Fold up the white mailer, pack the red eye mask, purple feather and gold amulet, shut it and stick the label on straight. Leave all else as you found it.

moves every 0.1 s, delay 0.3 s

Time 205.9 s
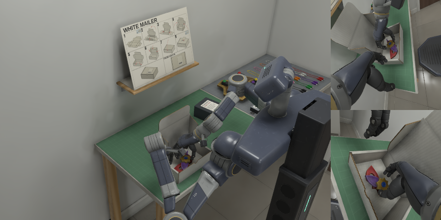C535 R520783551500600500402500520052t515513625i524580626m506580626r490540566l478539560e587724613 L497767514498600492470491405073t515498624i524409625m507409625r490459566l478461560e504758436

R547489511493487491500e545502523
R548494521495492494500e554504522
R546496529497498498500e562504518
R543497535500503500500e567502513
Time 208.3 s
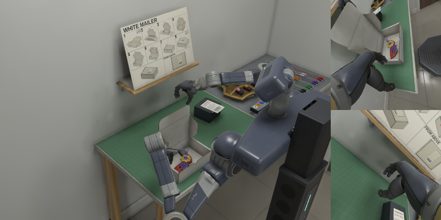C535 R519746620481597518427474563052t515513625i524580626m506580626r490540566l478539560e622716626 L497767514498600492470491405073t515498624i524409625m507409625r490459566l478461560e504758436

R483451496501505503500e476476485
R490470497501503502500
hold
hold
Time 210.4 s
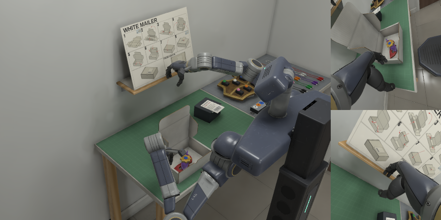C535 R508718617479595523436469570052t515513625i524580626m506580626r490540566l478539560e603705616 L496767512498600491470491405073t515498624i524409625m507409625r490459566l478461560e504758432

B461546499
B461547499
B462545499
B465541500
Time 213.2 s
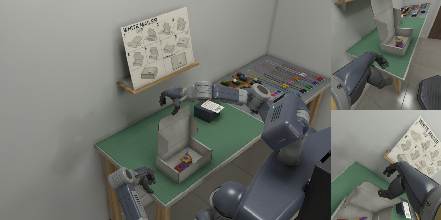C535 R500718557479595523436469570052t515513625i524580626m506580626r490540566l478539560e595705558 L481773496545589506502506400035t515479624i524429626m507429625r490459566l478461560e482762402

L490508549504488484500t500502500i500499500m500499500r500501500l500500501
L490508549504488484500r500500501l500500501e500501534
L490508549504488484500r500500502
L490508548503488484500m500498501
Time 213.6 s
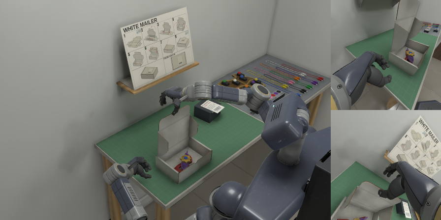C535 R500718557479595523436469570052t515513625i524580626m506580626r490540566l478539560e596705558 L477776519563575519521507402018t515468622i523435624m506434623r490459565l479461559e481764417

L491508549503488484500
L492508546503488485500
L495505528502492491500
hold
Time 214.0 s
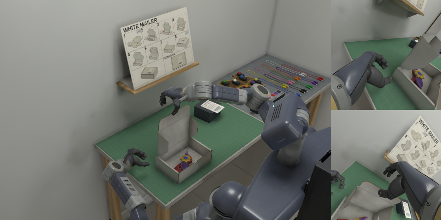C535 R500718557479595523436469570052t515513625i524580626m506580626r490540566l478539560e595705558 L473779541576556534538504408030t515476624i524431625m506430625r490460566l478461560e483764433

hold
hold
L501499500
hold
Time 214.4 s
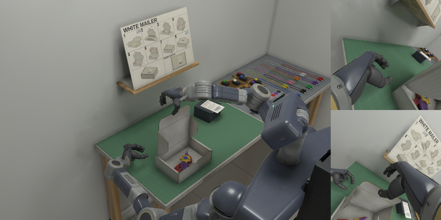C535 R500718558479595523436469570052t515513625i524580626m506580626r490540566l478539560e596705558 L471781554579544543548499412031t515476624i524431625m506430625r490460566l478461560e485763443

R501504500t500509500i500491500m500491500 L509500504
R502512499t500505499i500497499m500497499 L522503511501500500500
R503516499t501519496i499491498m500491497r500500498l501501498 L531505516e507507504
R502516500t500504500i500495500m500495500r500500501l501500500 L532506516e506506504
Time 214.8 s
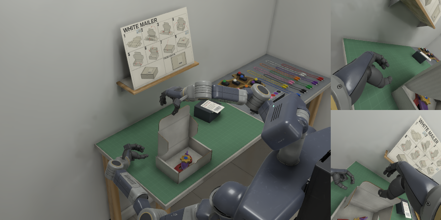C535 R500718557479595523436469570052t515513625i524580626m506580626r490540566l478539560e596705558 L471781554578544543549500413031t515476624i524431625m506430625r490460566l478461560e485763443

R501513500t500501501i500497501m500497501r500500501 L529505514e506505505
R501511499t500497501i500501501m500501501l500500501 L524505511
R501510499t501517496i499493499m500493498r500500498l500500498 L519503509
R501510499t500501500i500499500m500499500r500499500l499500500 L516503509
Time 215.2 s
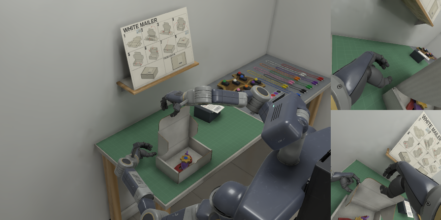C535 R501724557479595523436469570029t516528623i523571624m506571624r490540565l479539559e596708559 L482783560578544544549500413031t515476624i524431625m506430625r490460566l478461560e488766444

R501508499t500508498i500494499m500495499r500500499l500500499 L511502507
Rt499491502i501502500m500503501r500500501l500500501 L506500502
Rm500502501
Ri500503501
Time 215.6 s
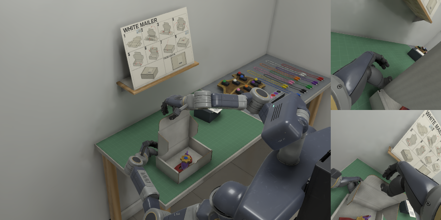C535 R500729557479595523436468570019t516533623i523567625m506567624r490540565l479539559e597711560 L491785565578544544549500413031t515476624i524431625m506430625r490460566l478461560e490768446

hold
R501499500
Rt500505500i500496500m500496500
Rt500506500i500494500m500495500
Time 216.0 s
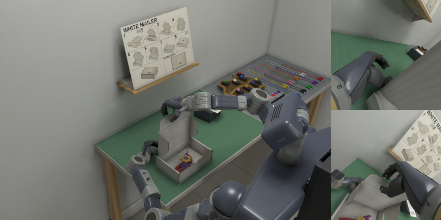C535 R501730557479595523436469570029t515525624i524569625m506569625r490540566l478539560e597712560 L492785565579544544549500413031t515476624i524431625m506430625r490460566l478461560e491769446

Rt500506500i500494500m500495500
Rt500505500i500494500m500495500
Rt500505500i500494500m500495500
Rt500505500i500494500m500495500
Rt500505500i500494500m500495500
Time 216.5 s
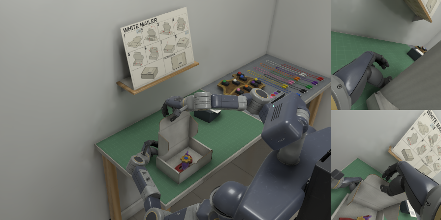C535 R501730557479595523436469570019t515530625i524564626m506564625r490540566l478539560e597712560 L492785565579544544549500413031t515476624i524431625m506430625r490460566l478461560e491769446

Rt500505500i500494500m500495500
Rt500505500i500494500m500495500
Rt500505500i500495499m500494500
Rt501508497i499494497m500497498
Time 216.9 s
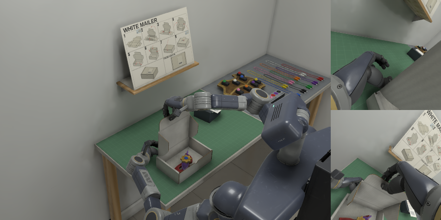C535 R501730557479595523436469570007t515536625i524557626m506558626r490540566l478539560e597712560 L492785565579544544549500413031t515476624i524431625m506430625r490460566l478461560e491769446

Rt503524489i496487494m499490494r500500498l501500498
Rt505537478i494481490m498484489r500500497
Rt506540476i494478489m498482489r500500497l501500497
Ri494477489r500500497
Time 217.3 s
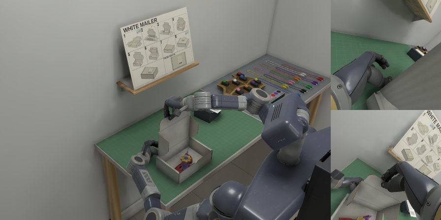C535 R501730557479595523436469570000t515539625i524553626m506554626r490540566l478539560e597712560 L492785565579544544549500413031t515476624i524431625m506430625r490460566l478461560e491769446

Rt506538477i493478489m497481488r500500497l501500497
Rr500500497
Rr500500497l500500498
Rr500501497l500500498
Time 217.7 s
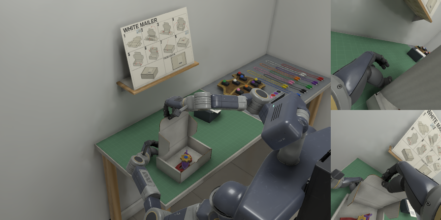C535 R501730557479595523436469570000t515541624i524552626m507554625r490540562l479539557e597712560 L492785565579544544549500413031t515476624i524431625m506430625r490460566l478461560e491769446

hold
Rl500501498
Rr499501498
R501500499
hold
R501500499502500502500r500502499l500501499
R505501496509500509500
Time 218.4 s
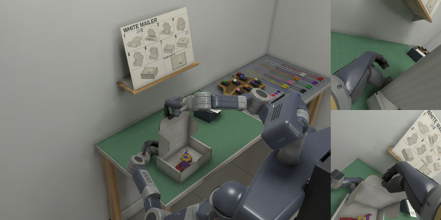C535 R501730557479595523436469570000t514541624i523552626m506554625r490541557l479540552e597712560 L492785565579544544549500413031t515476624i524431625m506430625r490460566l478461560e491769446

R509503491517500515500e514506506
R511504488518500516500e512506505
R511506488516500515500e508509504
R511507488514500514500e505510503
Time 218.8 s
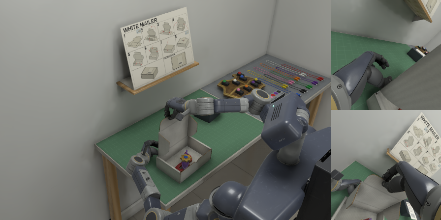C535 R501730557471590532440456567000t514542624i523552626m506554625r490543556l478541551e599713561 L492785565579544544549500413031t515476624i524431625m506430625r490460566l478461560e491769446

R511509488512500511500
R509510489508500507500 Lt500501501
R507512491t507536478i494476488m498479487l500501500
R506515492
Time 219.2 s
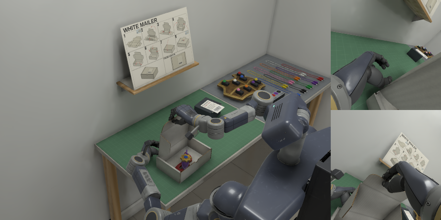C535 R506732552452571552452430553000t514542623i523553626m506554625r490543556l478541551e603716562 L492785565579544544549500413030t515476624i524431625m506430625r490460566l478461560e491768446

R505517493 L500500500
R501515496t507536478i494477488m498480488
hold
hold
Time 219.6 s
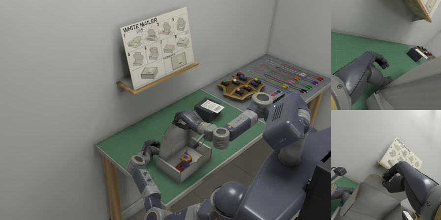C535 R510734548449565556457424549000t514544623i524554626m507555625r490543556l478542551e603719563 L492785565578544544548501413030t515476625i524431625m506430625r490460566l478461560e491768447

R500518497498500497500t506533481i494477489m498480489 Lt501502500
R503525494497500496500t505526487i495481492m499484492e498507500
R501530496t504520490i496484493m499486493e498508500
R498528499500500498500t502519492i495487495m497490496 Lt500502499
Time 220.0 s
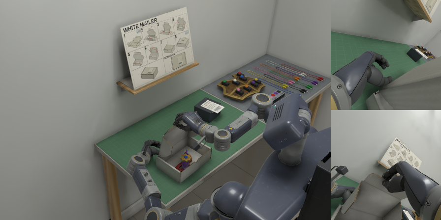C535 R510734547448565556457424549000t514545622i524555626m506556625r490543556l478542551e602720563 L492785566579544544548500412030t515476625i524431625m506430625r490460566l478461560e491768447

R497527500505500503500t500520492i494491497m496493497
R498525501509500507500t501521492i497493497m498494498
R499519501506500504500t503521493i498494498m499494499
Rt503520493m500494498
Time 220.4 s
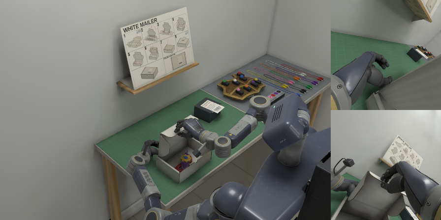C535 R511743546448564556458423548003t514536625i525552626m507555624r490543556l478542551e602723562 L492785566579544544548500413031t515477624i524431625m506430625r490460566l478461560e490769447

Rt502519493
R499506501 Lt500500501
R499504501497500496500t501514496i499494498m499494499
R500498500489501489500t500505499i500498500m500498500e504492502
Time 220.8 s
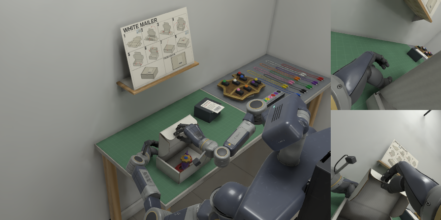C535 R511747546443555562464416541006t514535625i524555627m507557625r490543556l478542551e600727562 L492785566579544544548500413032t515477624i524431625m506430625r490460566l478461560e490769447

R502491498482501482500t500499500i500501500m500501500
R502487497485500484500t500498500i499502500m500502500 Lt500499500
R501486498491499491500t500497500i500504500m500503499e503487501 Le500501501
R499484501494500494500t500496500i500504500m500504500
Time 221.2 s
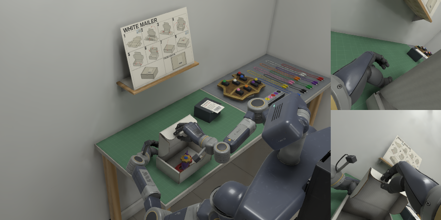C535 R511746546449566556457425549008t514534626i525556627m507558626r490543556l478542551e601726562 L492785566579544544548500413032t515477625i524431625m506430625r490460566l478461560e491768447

R498484502494500494500t500491499i500514499m500511500r500498504l501498503
R495483505493500493500t501485499i500521497m500518500r500499504l500499503
R492481509491500492500t501483499i499525496m499519500r500498507l501498506
R491480510490500491500t500489499i499513498m499510499r500499504l500499504
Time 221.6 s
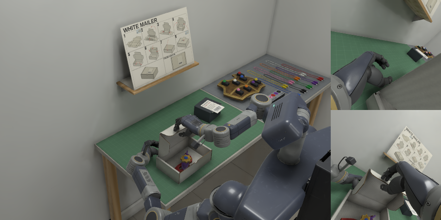C535 R511740545460580545447440559017t514530626i524561627m507563626r490543556l478542551e602720562 L492785566579544544549500413031t515477625i524431625m506430625r490460566l478461560e491768447

R492481509491500491500i499502501m500503500r500500503
R492483509491500492500r500500502l500500502e494487496
R491487510491500492500i500497501r500500502
R490493510492500493500r500500502l501500502
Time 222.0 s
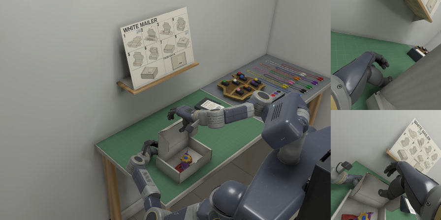C535 R508733549470590533440456567055t515514624i524585624m506581625r490541563l478539557e601716562 L492785566578544544549500413031t515477625i524431625m506430625r490460566l478461560e491768446

R490499511493500493500r500500502
R490502511493500494500
R491502510494500495500
R495501506497500497500
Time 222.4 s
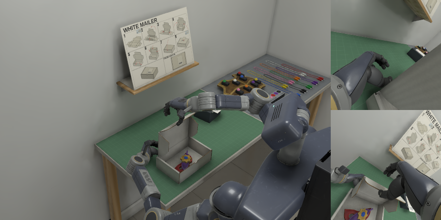C535 R504729553482596520435473571054t515513624i523581625m507581626r490541565l479539559e597712560 L492785566578544544549500413031t515477625i524431625m506430625r490460566l478461560e491769446

R499500502499500499500
hold
hold
R501505500498499498500
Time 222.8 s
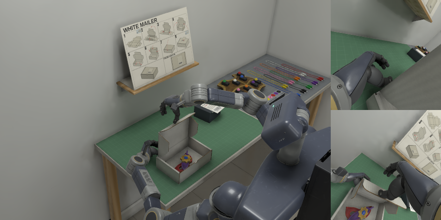C535 R501730557488598513434483573054t515513624i523581625m507581626r490541566l479539559e594712558 L492785566579544544549500413031t515477625i524431625m506430625r490460566l478461560e491769446

R501511500496498495500
R506512495
R513511487500499500500e507506504
R517511484e510505505
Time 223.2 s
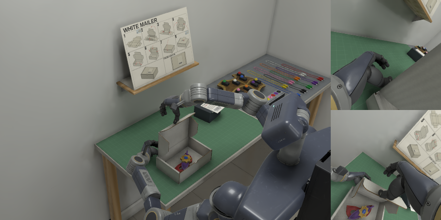C535 R501731557490599510433486573054t515513624i523581625m507581626r490541566l479539559e593712558 L492785566579544544549500413031t515477625i524431625m506430625r490460566l478461560e491769446

R517512484501500501500e510507505
R517512484501500501500t500499501e509505504
R516511483501500501500e506507503
R516511483501500501500e506507503
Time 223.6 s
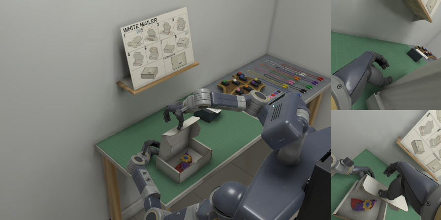C535 R506737551491599509432487572053t515514624i523581625m507581626r490541566l479539559e596715560 L492785566579544544549500413031t515477625i524431625m506430625r490460566l478461560e491768446

R516512484502500502500t501498500
R515514485505500504500t501497500
R514516486508500507500
R514518486509500509500t500497500
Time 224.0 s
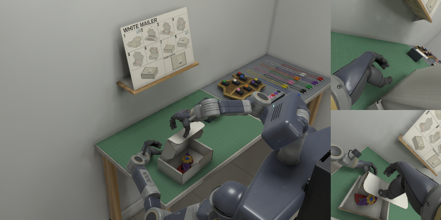C535 R513742544489599511432484572052t515514625i523581625m507581626r490541566l479539559e599717561 L492785566579544544549500413031t515477625i524431625m506430625r490460566l478461560e491768446

R514519486510500510500
R513520486511500510500e501508501
R513520487511500511500e498506500
R512520488511500511500
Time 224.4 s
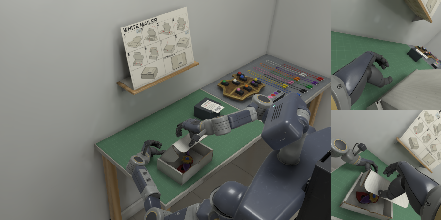C535 R519749539478595523435468569054t515513625i523581625m507581626r490541566l479539559e603721563 L492785566579544544549500413031t515477625i524431625m506430625r490460566l478461560e491768446

R510520490510500509500
R503521496506500505500t501499499
R495521504502500502500
R491520510502500502500e502505500
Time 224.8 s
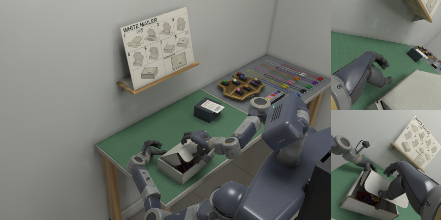C535 R523757534464585538441447561055t515512625i523581625m507581626r490541566l479539559e602725563 L492785566578544544549500413031t515477625i524431625m506430625r490460566l478461560e490769446

R490517511502500502500
R494509507t500502500
R498503502t500503501
Rt500504501
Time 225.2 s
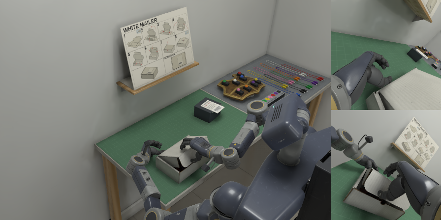C535 R521766536460581542444442559057t516510624i523581625m507581626r490541566l479539559e601729562 L492785566578544544549500413030t515476625i524431625m506430625r490460566l478461560e490769446

Rt499504501 Lt499502500
hold
Rt500504500 Lt499503500
Rt500504500
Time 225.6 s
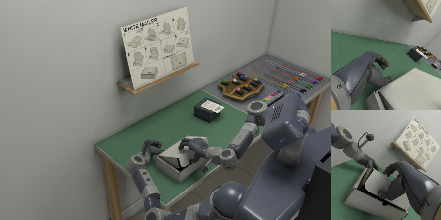C535 R520768537460581542444441558056t515511624i523581625m507581626r490541566l479539559e601730562 L492785566579544544549500413029t515475624i524431625m506430625r490460566l478461560e490769447

R500502501502500501500t500504500 Lt500504500
R499506503504500504500t500504500
R498510503502499502500 Lt500505500
R497511504495499494500
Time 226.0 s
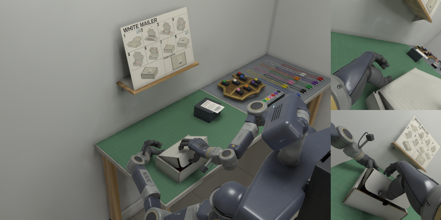C535 R520768537459581543444441558054t515512625i523581625m507581626r490541566l479539559e601730562 L492785566579544544548500413029t515475624i524431625m506430625r490460566l478461560e490769447

R497509504488500487500e508495503
R499506503484501484500e508493503
R501504500482500483500e507493502 Lt499505501
R503505498482500482500r500499500e503494501 Lt500506501
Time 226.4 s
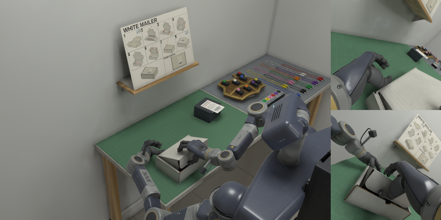C535 R519772538463584539441446560053t515513625i523581625m507581626r490541566l479539559e602731562 L492785566579544544548500413030t515475624i524431625m506430625r490460566l478461560e490769447

R504505496484500484500i500498500m499498499e500497500 L498499497500499500500
R504507495489499490500t500506499i500496500m499496499r500500498l500500499e501500500 L489497491500498500500
R503508496494499495500t500507499i500496500m500494499r500500497l500500497e500503499 L481494486500497500500t499500500
R503508497498500498500t500505500i500496500r500500497 L477494483500497500500t500497500
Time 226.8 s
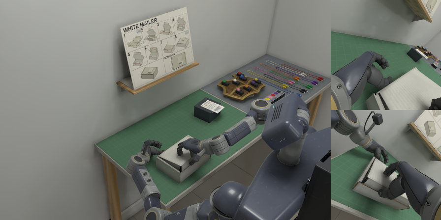C535 R520775537486598516432479570053t515514625i523581625m507582625r490540566l479539559e605728563 L492785566579544544548500413033t515478625i524431625m506430625r490460566l478461560e490768447

R502507497t500502500i500496500m500497500r500500497l501500498 L474493481t500496500
R502507498t500498500i500499500m500501501r500500497l501501498 L469492478
R502508498t500499500i500496500m500498501r500501498l500501498 L472492479
Rm500498500l500500499 L485496489
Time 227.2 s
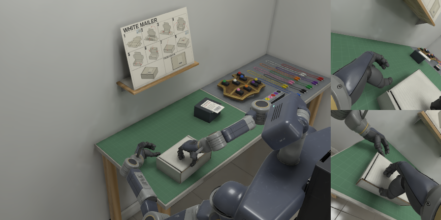C535 R521778536492599508431489571045t515519624i524580625m507578624r490540563l479539557e605729563 L483783560577544547552500414033t515479625i524431625m506430625r490460566l478461560e489768443

Rm500499500r500501501l500499501
Rt501500500r500500502l500499502
hold
R501504499r500500502l500500502
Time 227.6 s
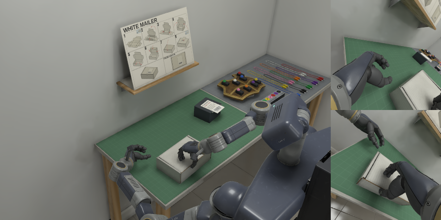C535 R522779536492599509431488571046t515517624i524579625m506578625r490541561l479540555e605730563 L473781553577544547552500415031t515476625i524431625m506430625r490460566l478461560e486767439

R501503499t500502500m500499500 L500498499t500502500i500497500m500498500e498497498
R502493498t501514498i499491499m500493499l501500500 L495485493e493493494
R504479498t501515498i499490499r500500499l501500499 L489469486501501502500t500502500m500498500e489487491
R508474508502499503500t501514498i500491499m500492499r500500498l500500498 L492465480501508508500
R515481521506499506500t500511498i500492499m500492499l500501498 L499471478501515515500
